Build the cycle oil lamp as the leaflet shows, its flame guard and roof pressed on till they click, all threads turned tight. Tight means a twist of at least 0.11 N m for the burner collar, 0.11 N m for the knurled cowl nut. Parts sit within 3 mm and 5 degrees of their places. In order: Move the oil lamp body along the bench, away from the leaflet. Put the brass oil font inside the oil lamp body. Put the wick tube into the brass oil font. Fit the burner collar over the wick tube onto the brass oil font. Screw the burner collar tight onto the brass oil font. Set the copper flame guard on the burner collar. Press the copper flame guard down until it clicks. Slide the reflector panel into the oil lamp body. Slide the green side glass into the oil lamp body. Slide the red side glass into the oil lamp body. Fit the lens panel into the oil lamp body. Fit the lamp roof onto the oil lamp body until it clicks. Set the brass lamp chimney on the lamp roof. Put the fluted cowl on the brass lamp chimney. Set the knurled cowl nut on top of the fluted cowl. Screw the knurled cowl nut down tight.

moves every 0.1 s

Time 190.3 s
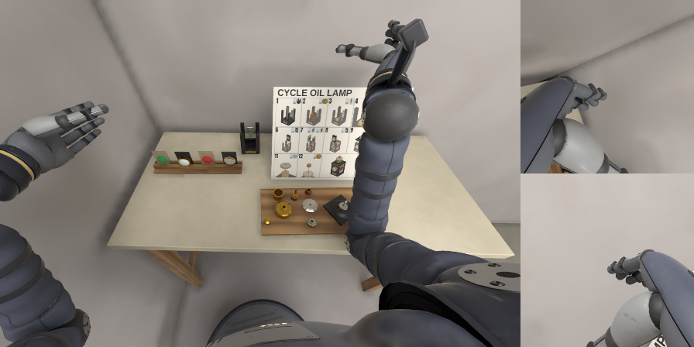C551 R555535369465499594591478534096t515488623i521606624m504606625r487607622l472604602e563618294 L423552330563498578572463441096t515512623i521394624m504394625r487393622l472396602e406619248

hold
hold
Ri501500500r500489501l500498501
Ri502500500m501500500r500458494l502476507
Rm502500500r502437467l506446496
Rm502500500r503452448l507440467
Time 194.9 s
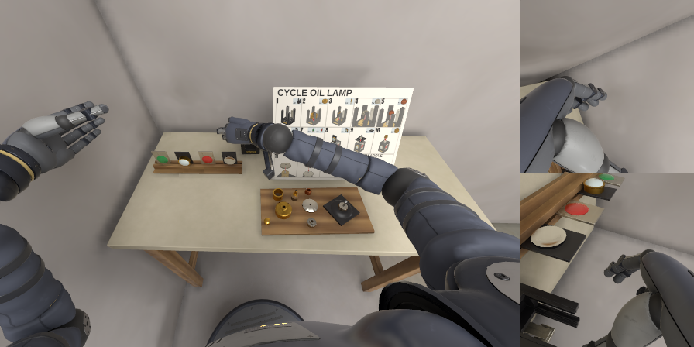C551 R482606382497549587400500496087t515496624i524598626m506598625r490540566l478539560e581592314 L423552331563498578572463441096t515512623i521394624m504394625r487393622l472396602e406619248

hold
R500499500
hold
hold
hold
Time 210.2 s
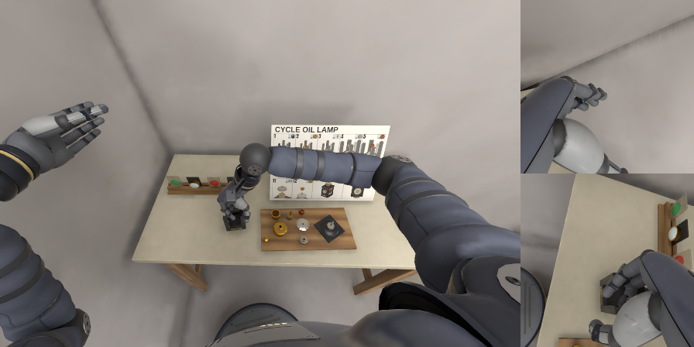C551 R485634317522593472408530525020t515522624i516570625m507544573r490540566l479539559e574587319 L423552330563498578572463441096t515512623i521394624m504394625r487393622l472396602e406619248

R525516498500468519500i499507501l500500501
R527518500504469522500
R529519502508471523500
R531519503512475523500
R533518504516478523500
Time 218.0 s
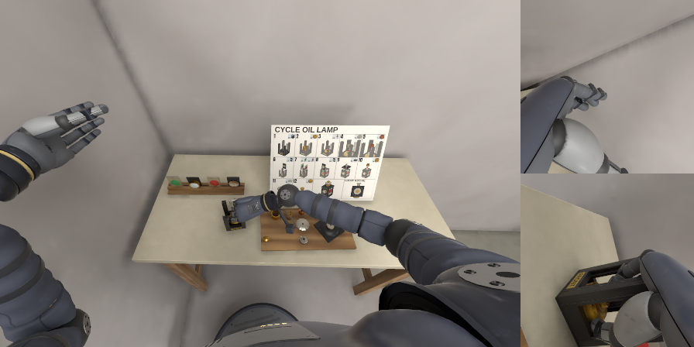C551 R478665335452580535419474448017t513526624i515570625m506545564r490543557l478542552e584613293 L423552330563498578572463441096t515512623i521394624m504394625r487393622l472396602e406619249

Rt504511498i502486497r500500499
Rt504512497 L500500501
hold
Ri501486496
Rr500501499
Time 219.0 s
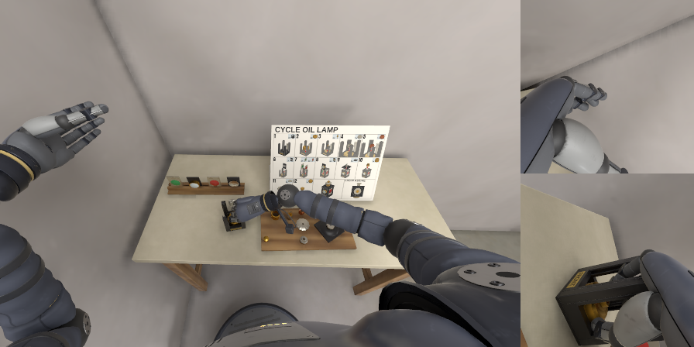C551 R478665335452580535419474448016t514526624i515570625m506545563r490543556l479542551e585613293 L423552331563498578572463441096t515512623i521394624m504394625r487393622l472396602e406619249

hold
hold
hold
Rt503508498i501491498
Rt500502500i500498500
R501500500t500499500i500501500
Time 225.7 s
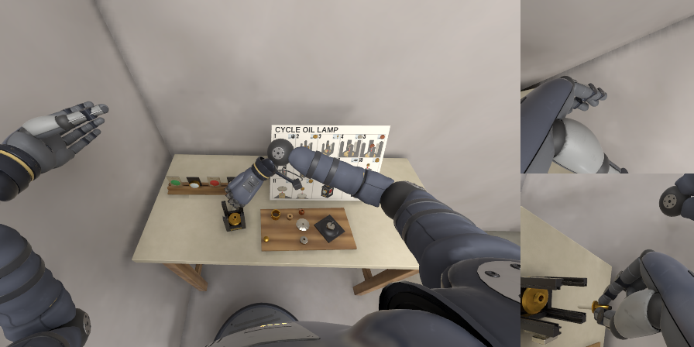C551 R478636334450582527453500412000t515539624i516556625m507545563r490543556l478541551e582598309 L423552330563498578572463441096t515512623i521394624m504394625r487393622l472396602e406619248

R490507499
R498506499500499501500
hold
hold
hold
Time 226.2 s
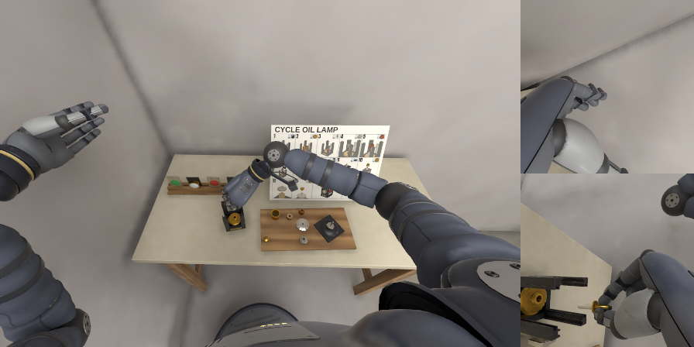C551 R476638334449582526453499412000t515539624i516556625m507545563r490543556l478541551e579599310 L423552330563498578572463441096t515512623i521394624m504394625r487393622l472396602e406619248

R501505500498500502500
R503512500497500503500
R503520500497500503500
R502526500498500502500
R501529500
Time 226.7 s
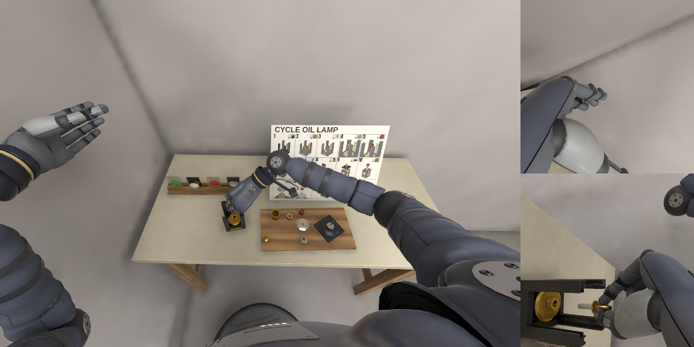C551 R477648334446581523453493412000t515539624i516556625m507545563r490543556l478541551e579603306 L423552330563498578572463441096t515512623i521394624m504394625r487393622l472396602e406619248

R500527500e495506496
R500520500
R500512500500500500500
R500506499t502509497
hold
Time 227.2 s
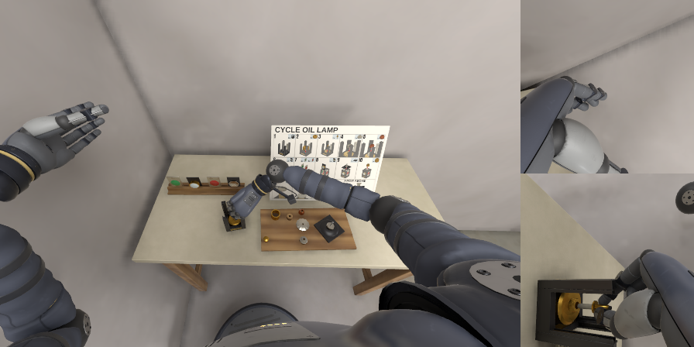C551 R477656334446581522454493412000t515539624i516556625m507545563r490543556l478541551e577606305 L423552330563498578572463441096t515512623i521394624m504394625r487393622l472396602e406619248

hold
R500501499
R500503499
R500504500
R500504500
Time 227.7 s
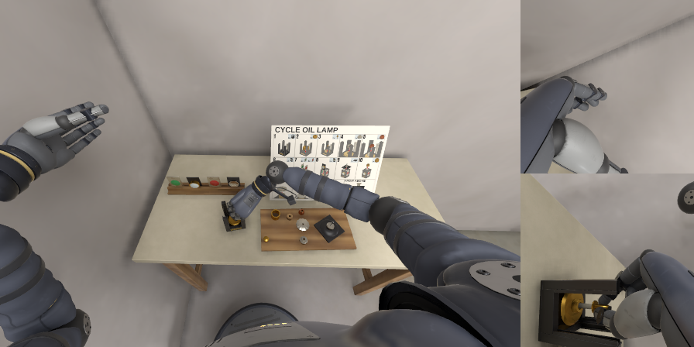C551 R477657334446581523454493412000t515539624i516556625m507545563r490543556l478541551e577606304 L423552330563498578572463441096t515512623i521394624m504394625r487393622l472396602e406619248

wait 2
R500500500
hold
R501501500
R501504500
R501508500
R500510500
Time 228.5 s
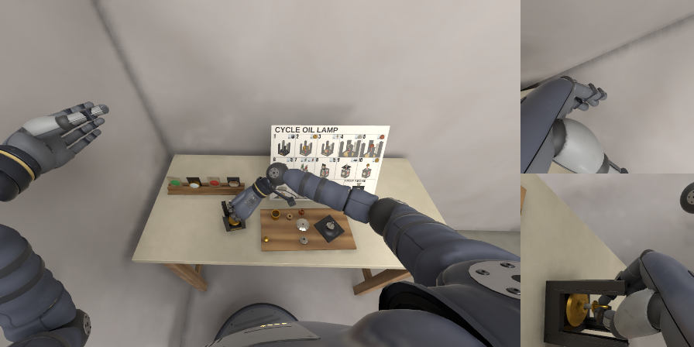C551 R477660333446581522454493412000t515539624i516556625m507545563r490543556l478541551e576607304 L423552330563498578572463441096t515512623i521394624m504394625r487393622l472396602e406619248

R500509500t501506498i501493498
R500505500t500502499i500498499
Rt500499500i500501500
Rt500498500i500502500
Rt500497500i499503500
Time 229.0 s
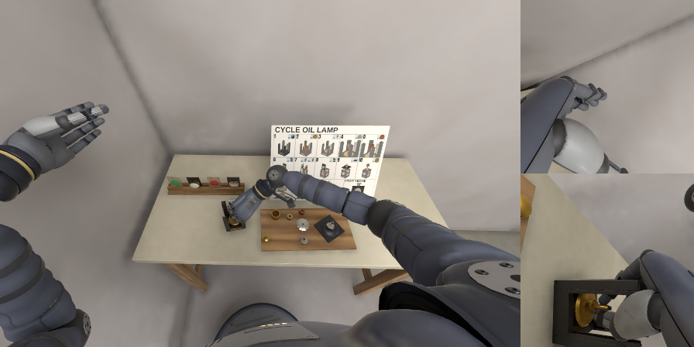C551 R477662334446581523454493412000t515537624i516557626m507545563r490543556l478541551e576608303 L423552330563498578572463441096t515512623i521394624m504394625r487393622l472396602e406619248

Rt500497500i499503500
hold
hold
R500499500i500501500
R500493500
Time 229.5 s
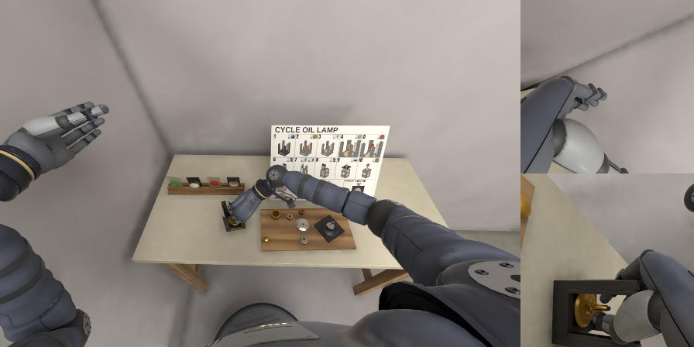C551 R477662333446581522454493412004t515534624i516560626m507545563r490543556l478541551e576608303 L423552330563498578572463441096t515512623i521394624m504394625r487393622l472396602e406619248

R500486500
R501475500m500500502r500499502l500499502
R501466500t500496500i499503500m500497504r500496503l501497503
R503463499500501500500t500488500i499512500m500500505r500499505l501499505
R508466497500505500500m500498505r500499503l500499503e519487504
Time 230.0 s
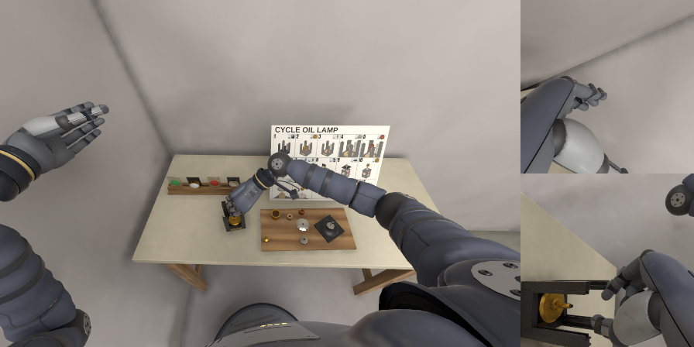C551 R478646333446581524452494413015t515526624i515568626m507544567r490541560l479539555e580604306 L423552330563498578572463441096t515512623i521394624m504394625r487393622l472396602e406619248

R523476491501513500500t500492500m499500507r500500502l500500502
R538488484501521500500r500501503l500500502
R546494480501525500500r500501504
R548497479501527499500m500501502l501500502
R548499479501527499500l501500502
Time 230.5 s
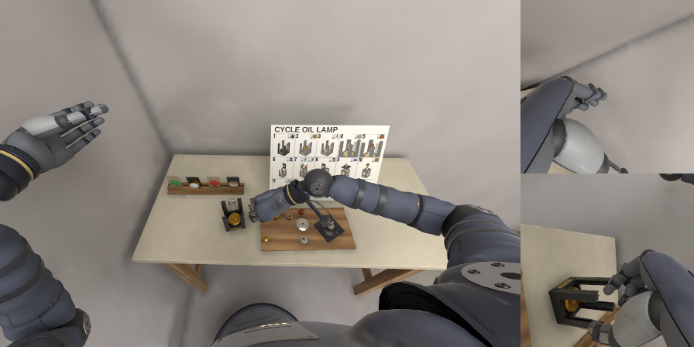C551 R501640325463581546419497441022t515521624i515573626m506543574r490542565l479539558e606595293 L423551330563498578572463441096t515512623i521394624m504394625r487393622l472396602e405619249

R547501479501527499500m500500501r500499501
R543505481501526499500l500500501
R541508482501524499500r500499501
R540516484501523499500
R538526485501523499500e514493462
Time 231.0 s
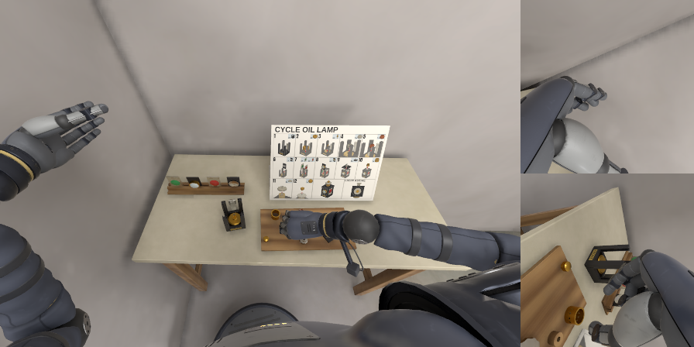C551 R526646316489581558401498484022t515521624i515573626m506543574r490540566l479539559e625585269 L423552330563498578572463441096t515512623i521394624m504394625r487393622l472396602e406619249

R533532486501520499500e506503462
R528532489501516499500e501512458
R520527493501512498500e497514467
R511520497e496511482
R504511500500502499500
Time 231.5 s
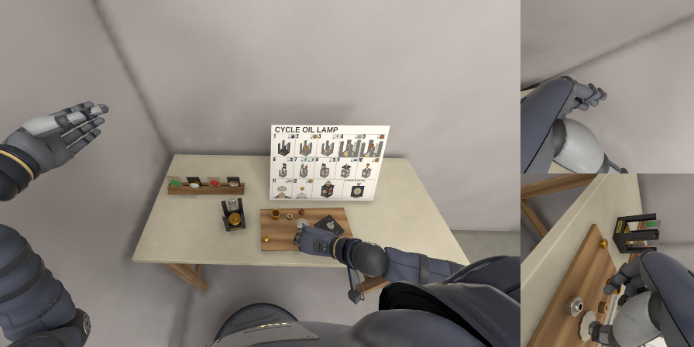C551 R537659312504580560400500506022t515521624i515573626m506543574r490540566l479539559e627589252 L423552331563498578572463441096t515512623i521394624m504394625r487393622l472396602e406619249

hold
hold
hold
R499507501
R499514504
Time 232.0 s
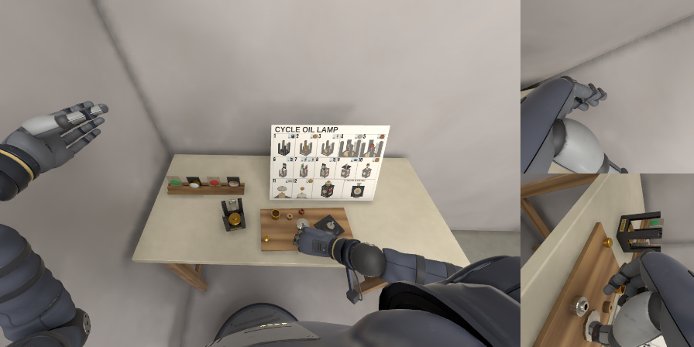C551 R537662312504580560400501506022t515521624i515573626m506543574r490540566l479539559e626590252 L423552331563498578572463441096t515512623i521394624m504394625r487393622l472396602e406619249

R500517505
R500518504
R500515502500500501500
R500512500t500504500i500494500
R500507499t500505500
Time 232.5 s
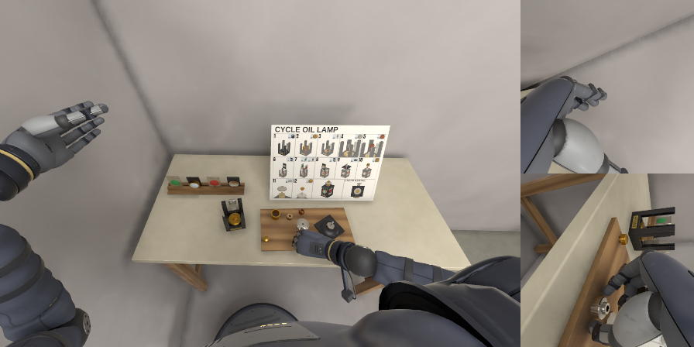C551 R537670314503580560400499506019t514523624i515571626m506543574r490540566l479539559e623595251 L423552330563498578572463441096t515512623i521394624m504394625r487393622l472396602e406619249

Rt500505500i500493500
Rt501505500i501492500
Rt501505500i501492499
Rt501505500i501491499
Rt501501500i501495499
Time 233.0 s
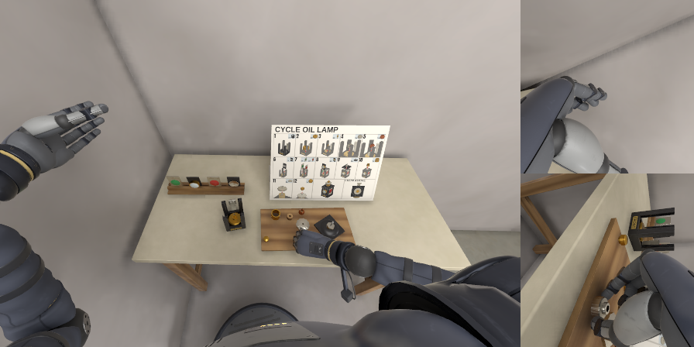C551 R537670314503580560400499506012t514527625i515565626m506543574r490540566l479539559e623596251 L423552330563498578572463441096t515512623i521394624m504394625r487393622l472396602e406619249

Rt501505499i501491498m500500499r500500499l500500499
Rt502509497i502488496m500500497r500500497l501500497
Ri502489497
R501501499t502510497i502489497m500500497r500500497l501501497
R501495500m500500497r500500497
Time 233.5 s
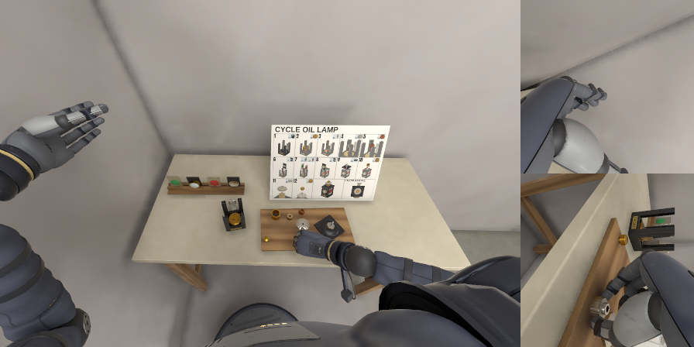C551 R537670314503580560400499506011t515528624i515564626m506543571r490540562l479540556e623596250 L423552330563498578572463441096t515512623i521394624m504394625r487393622l472396602e406619249

R500487500t501509498m500500497r500500497l500500498
R494476503500497500500t500507499i500492498m500500497r500500497l500500498
R486469505500493500500t500505499i500494499m500500497r500501498l500501498
R479462507500490500500t501506499l500501499
R474459509500487500500m500501500l500500501
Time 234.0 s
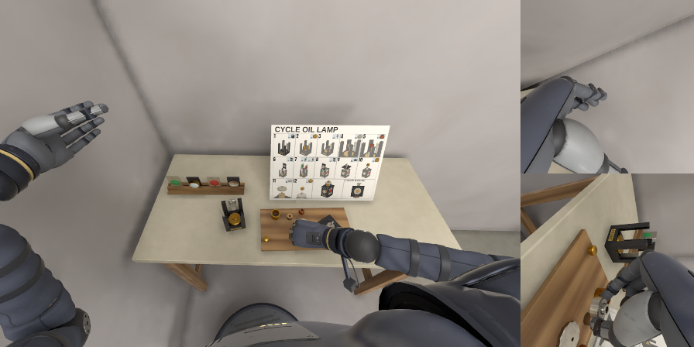C551 R530653316496580560400500494012t515527624i515563626m506544566r490541559l479541553e626589261 L423551330563498578572463441096t515512623i521394624m504394625r487393622l472396602e406619249

R470462511500484500500m500500501r500500501
R466468512500481500500t500508498i501493498
R459478515500479500500t500509498
R454487518499477500500t500510498i501492498m500500499r499501499l500501499
R451493519499475500500i502491498m500501498r499501498e465512547
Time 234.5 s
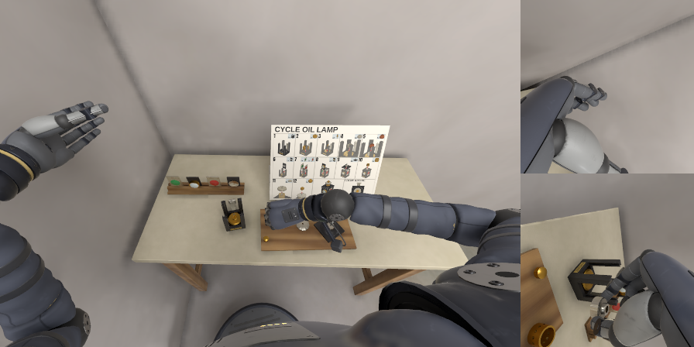C551 R507641324474580554410500456011t515527624i515564626m506544567r490542559l478541554e617587286 L423551330563498578572463441096t515512623i521394624m504394625r487393622l472396602e406619249

R450497519500475500500t501511497i502490497m500501498l500501498
R450500518500475501500t501510498m500501497r500501498
R451501518500475501500r500501498l500500498
R456503516500478501500r500501498
R464505512500481500500t501509498i500492498
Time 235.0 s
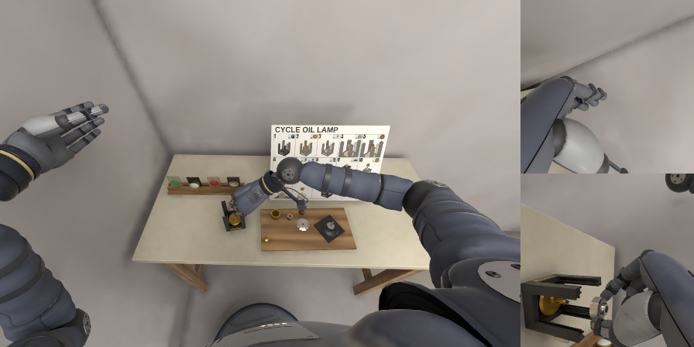C551 R481642332453580537438500422012t515527625i516563626m507545564r490543556l478541551e592594307 L423552330563498578572463441096t515512623i521394624m504394625r487393622l472396602e406619248

R478508507500488500500t501508498i500493498l501500500
R490511503500495500500t501506499i500495499m500499501r500499501l501500501
R498508500m500499503r500499503l501499502
Rl501499502
R501500500m500500503r500500502l500499502
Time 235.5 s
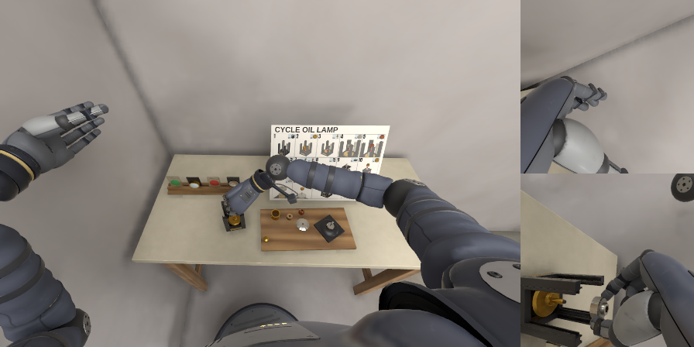C551 R476646334450580533445500417012t515527625i515564626m507544566r490542559l479540553e583596310 L423552330563498578572463441096t515512623i521394624m504394625r487393622l472396602e406619249

hold
hold
R501505499501500501500
R502511498502499501500
R502518498
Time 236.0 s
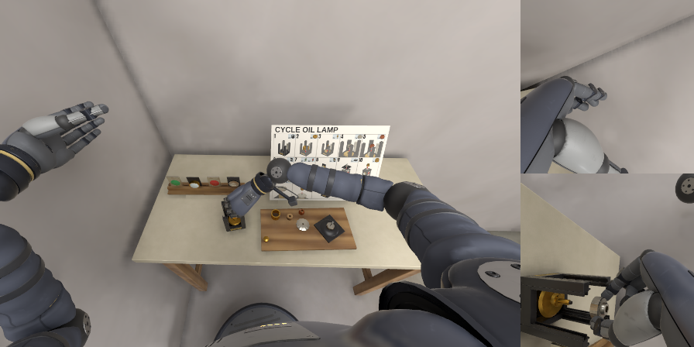C551 R477649333449579534445501416012t515527625i515564626m507544567r490542560l478540554e584598309 L423552330563498578572463441096t515512623i521394624m504394625r487393622l472396602e406619248

R500522499501500500500
R500519500
R500513500
R500506500
hold
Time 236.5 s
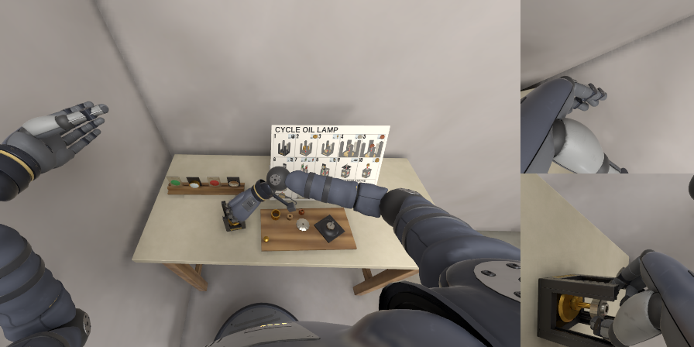C551 R477657333449579535445501416012t515527625i515564626m507544567r490542560l478540554e582601307 L423552330563498578572463441096t515512623i521394624m504394625r487393622l472396602e406619248

hold
R501502500
R501506500
R500508499
R500508499
R500508500
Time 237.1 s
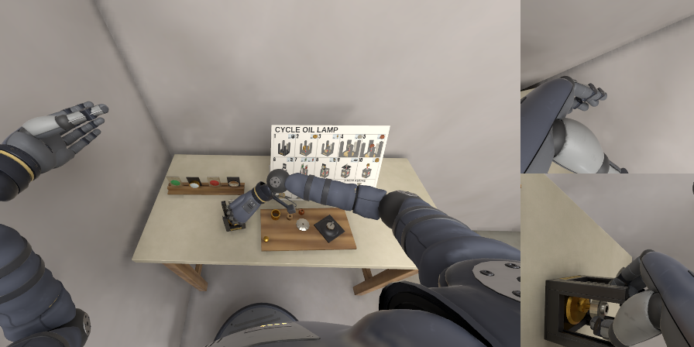C551 R477660333449579535445501416012t515527625i515564626m507544567r490542560l478540554e582602306 L423552330563498578572463441096t515512623i521394624m504394625r487393622l472396602e406619248

R500509500
R500509500
R501508500t500507498i501493498
Rt500508498i501492498
Rt500509498i501491498m500500499r500500499l501501499
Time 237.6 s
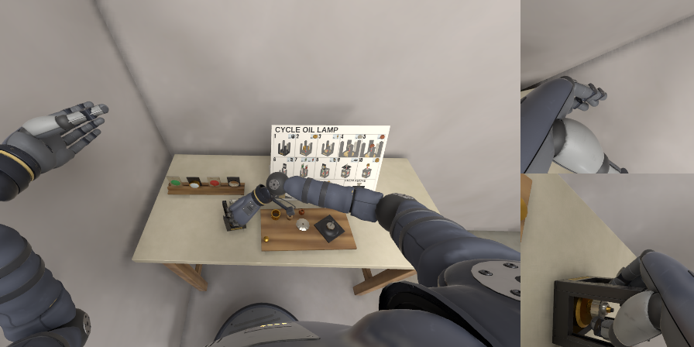C551 R477663333450579535445501417012t514527624i515564626m506544567r490542560l478540554e580604305 L423552330563498578572463441096t515512623i521394624m504394625r487393622l472396602e406619248

Rt501510498i501490498m500500498
Rt502511497m500500497r500501498l500501498
R501501499t502509498m500500498
Rt501504499i501496499m500500499l500500499
Rt500499500i500500499m500500501r500499501l500500501
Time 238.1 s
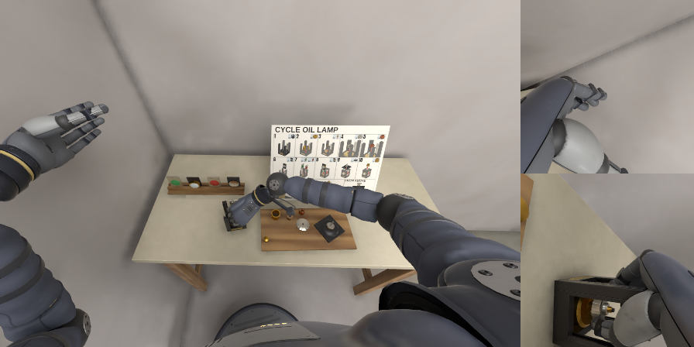C551 R477663333450579535445502417012t514527624i515564626m506544566r490543558l478541552e580604305 L423552330563498578572463441096t515512623i521394624m504394625r487393622l472396602e406619248

Rt500498500i500502500
Rt500497500i499503500
Rt500496500i499504500
Rt501496500i500506499m500500502r500500502l500500502
R500500500t501499500m500500503
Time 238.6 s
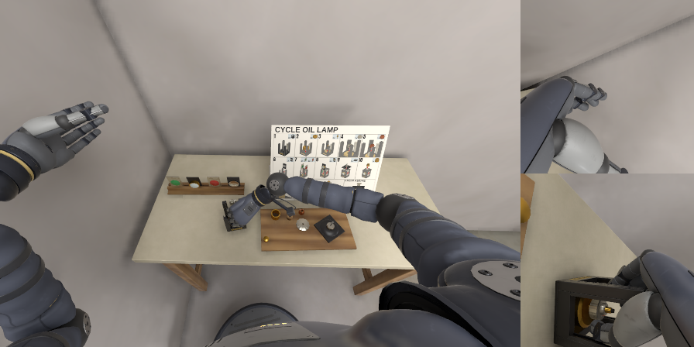C551 R477664333450579535445502416018t514523624i515567625m506545568r490542560l478541554e580604305 L423552330563498578572463441096t515512623i521394624m504394625r487393622l472396602e406619248

Rt501500500i500506500m500500503l501498503
Rt501500500i500506500m500500504r500500502l501498503
Ri499504500m500500505l500500502
R499495500t501500500i499504500m500499506r500499505l501500503
R499489500t500503500i500499500m500499502
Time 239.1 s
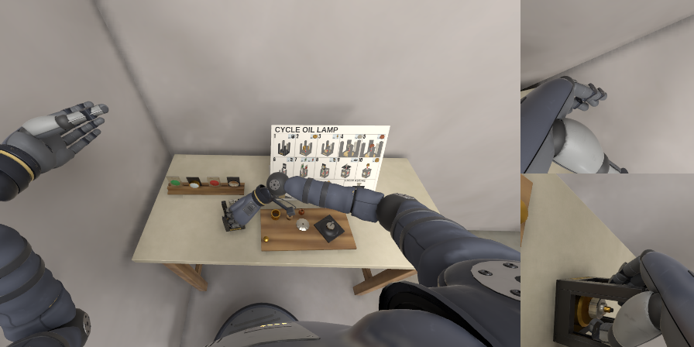C551 R477662333449579535445501416019t516524624i515573625m506544576r490541564l479539559e581604305 L423552330563498578572463441096t515512623i521394624m504394625r487393622l472396602e406619248

R500480501t500507499i501493499m500499497r500499501l501500500e505490507
R500471500t500505499i501495499r500500497l500500497e507486509
R500467500t500497501i500500501m500500499r500499500l500499500e507486509
R500467500m500500502r500500502l500500502
R500472500r500500502l500500502
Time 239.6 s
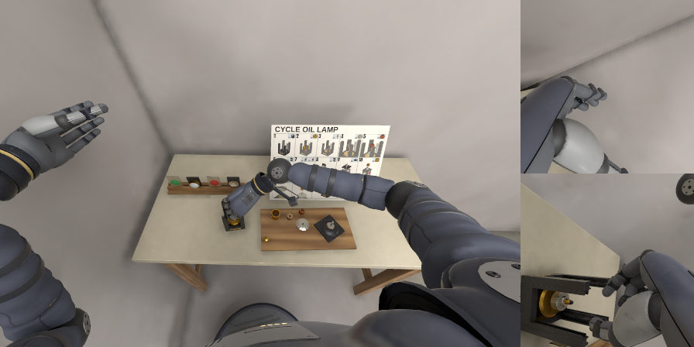C551 R477646333449579535445502417017t515525625i516570626m506543574r490540565l479539559e584597309 L423551330563498578572463441096t515512623i521394624m504394625r487393622l472396602e406619249

R500480500t500498500r500500501
R500490500
R500496500
hold
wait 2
Rt508504500i499507500m500500502
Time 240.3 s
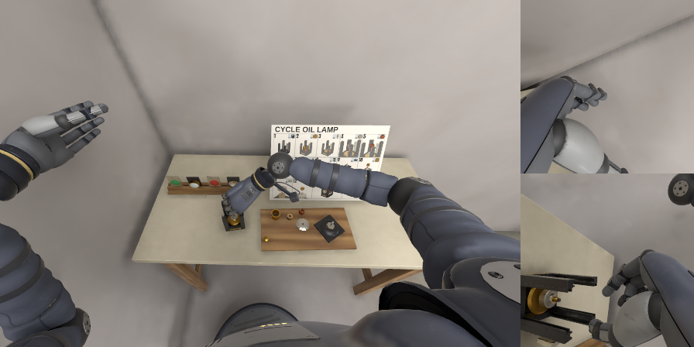C551 R477642333449579535445502417018t515523625i516570626m506543574r490540566l479539559e585595310 L423551330563498578572463441096t515512623i521394624m504394625r487393622l472396602e406619249

Rt532518496i500524499m499504521r500498508l500499503
Rt548538482i505553487m497539549r497516541l499503522
Rt541554466i508559476m496592536r493563552l490530543
Rt512559457i508538479m499598504r493596524l483568532
Rt492543467i507516487r496580492l483577500
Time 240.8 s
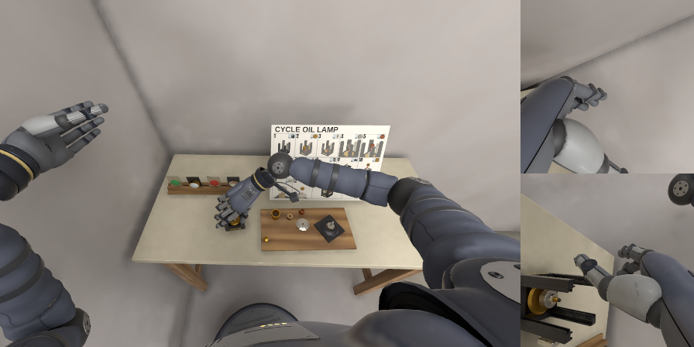C551 R477642333449579535445501416036t572581591i522635606m502628621r484600621l470571605e585595310 L423551330563498578572463441096t515512623i521394624m504394625r487393622l472396602e406619249

Rt491520484i504506494l488550482
Rt492506498i502501499m501501499l498519486
Rt495496508i502492508m501464518r501488508l500501499
Rt489488514i503484513m501412506r504435515l504473516
Rt482483515i503480514m501402461r506404482l513430507
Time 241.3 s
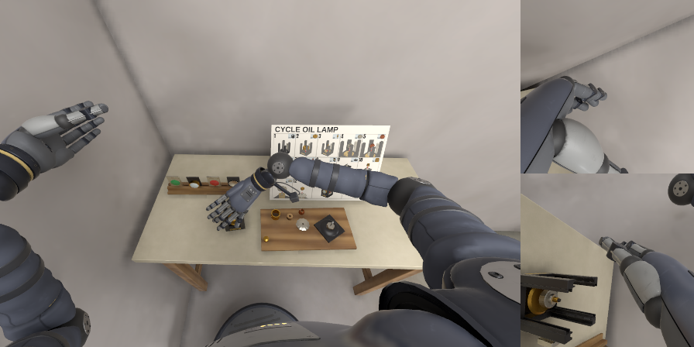C551 R477642333449579535445501416006t557595585i528631609m505601626r485613618l461612595e585595310 L423551330563498578572463441096t515512623i521394624m504394625r487393622l472396602e406619249

Rt476484510i501479512m501440441r505424446l517423471
R500500500t479492503m501483458r503469444l510451452
Rt487494500r501497471l506488463
Rt491495500m500500494l503501487
Rt499491496m500500495l501501496
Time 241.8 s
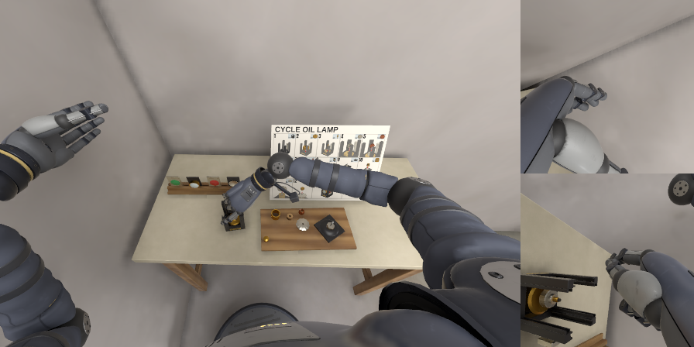C551 R477642333449579535445501416000t533589595i529610621m506540567r490537560l478537556e585595310 L423551330563498578572463441096t515512623i521394624m504394625r487393622l472396602e406619249

Rt500492500r500500499 Lt509495502i500496498m500499500
Rt499496499 Lt540471500i501488494m500489498r500496499l500499499
Rt499497500 Lt558440485i504472483m500473493r498485494l497496497
Lt545417464i505465474m500466486r497477489l493488491
Lt503415454i505473477m500473485r496475484l490483485
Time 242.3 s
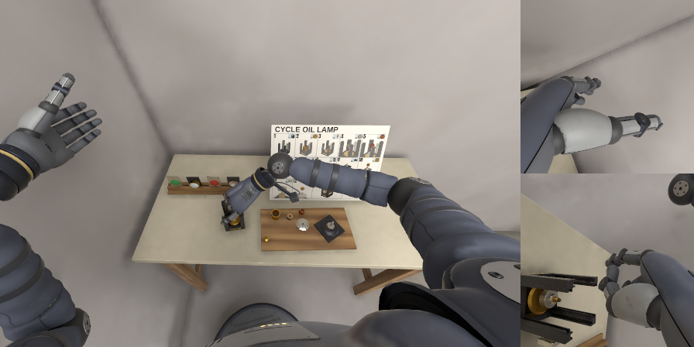C551 R477642333449579535445501416000t533578594i529610621m506540564r490537559l478537555e585595310 L423551330563498578572463441071t576454609i524370610m504367618r486378616l469393600e406619249

Lt481443466i502488487m500485489l491485485
Lt483476486m501491492r499491493l494490489
Lt490494498i501500500m501499498l497496495
Lt495504507i502504504m500534518r500513509l499500500
Lt490511514i503515512m500589509r503560518l504532518
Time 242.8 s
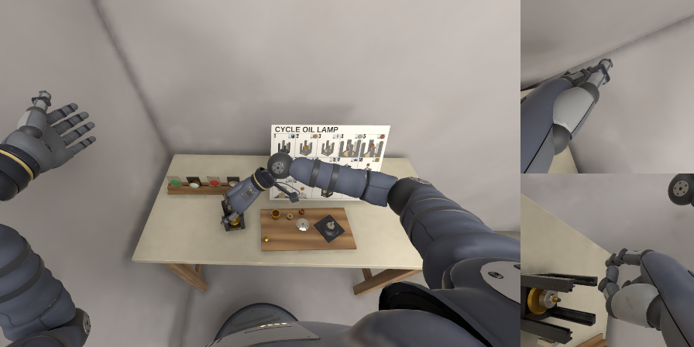C551 R477642333449579535445501416000t533578595i529610621m506540564r490537559l478537555e585595310 L423551330563498578572463441023t558400578i527362604m505361614r483364606l460378587e406619249

Lt483518516i502524516m501601464r506595487l513573507
Lt478515511i501518511m501564439r506580447l517578470
Lt484511504i500509504r503537444l509547452
Lt491504501i500502500r501505471
Lt498503500m500500496r500500493l503499489
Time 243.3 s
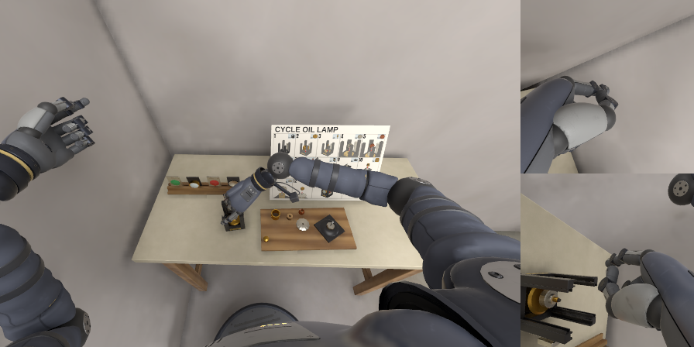C551 R477642333449579535445501416000t533578595i529610621m506540564r490537559l478537555e585595310 L423551330563498578572463441000t533419594i528391623m505460565r490464564l477464560e406619249

Lt500503500i501498499r500499495l501499495
R502500501498502499500 L502501502500502500500t500502500l500499497
R506500502495504499500 L505503504501506500500r500500498l500499498
R512501505491509498500 L512506507503512499500r500499499
R519502507486514496500 L518510511505518499500i500497498
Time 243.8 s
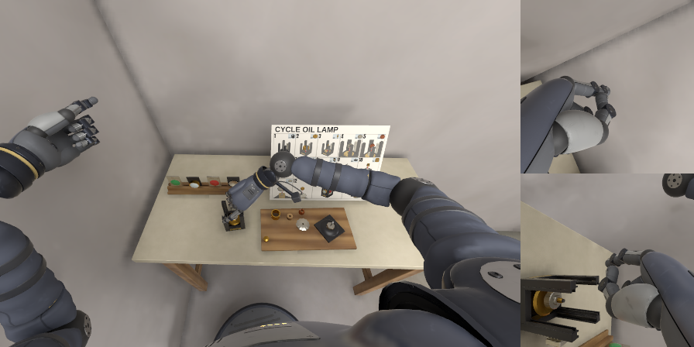C551 R480642334453582532439496421000t533578595i529610621m506540564r490537559l478537555e587595310 L426553332570496571566464434000t532422594i529392623m505460564r490463559l478463555e407620247

R524503509482517496500 L525515514507523501500
R526504509480518497500 L530520515508527502500i500497498
R527506510479519498500 L532524513511528502500
R528507511479519499500 L534527510514527503500e512506498
R528509510479519501500 L536531505516524506500i501497498e517507500
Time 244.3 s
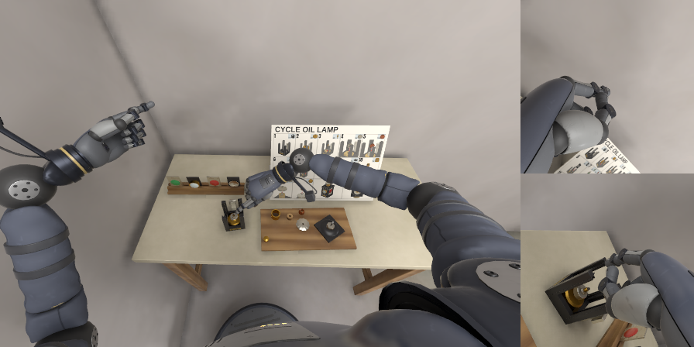C551 R495645339466593512416475452000t533578595i529610621m506540564r490537559l478537555e595594305 L443564338595490528526481405000t532422594i528393624m505460564r490462559l478463555e411623244

R529511510480519503500 L536535500518522508500e519507501
R521516508483517503500 L535537496520519509500
R508522504487513502500 L534537493521516509500i500496498
R495525501492507501500e491511498 L531538491521515510500
R486525499 L528540491522515512500e503501502
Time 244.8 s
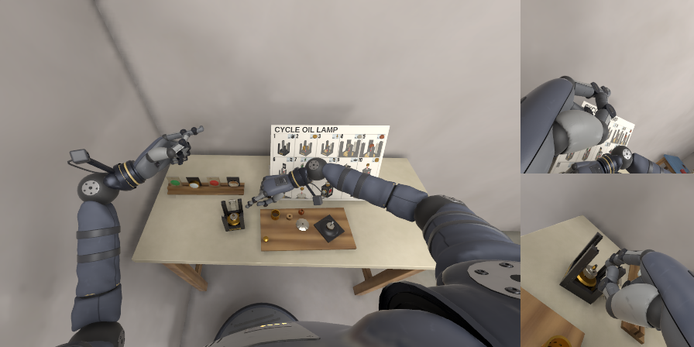C551 R502656341463593494409462485000t533578595i529610621m506540564r490537559l478537555e596598300 L462585334600503491491519402000t532422594i528394624m505460564r490462559l478463555e421627245

R484522498 L522541492523515513500e497497505
R487518497 L515542493523514515500
R490513498 L509541494523513516500
R493511498 L502541495523512517500
R496507499 L494540497523511518500
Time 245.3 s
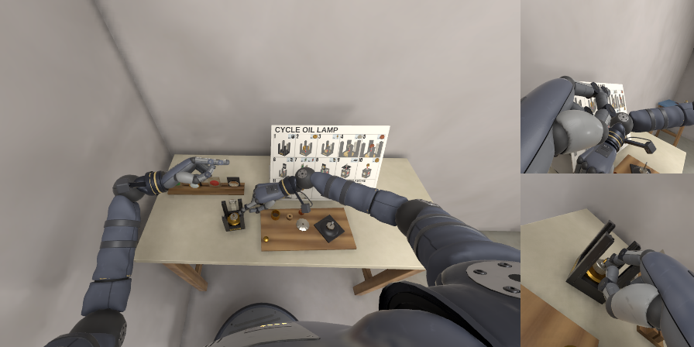C551 R495665340463593494408462485000t533578595i529610621m506540564r490537559l478537555e590603300 L470610330589538475457550425000t532422594i528394624m505460564r490462559l478463555e420625249

L487540498523510519500
R499500500 L480539499522508521500
L474538500522507521500
L472538500522507521500
L471539500522507521500
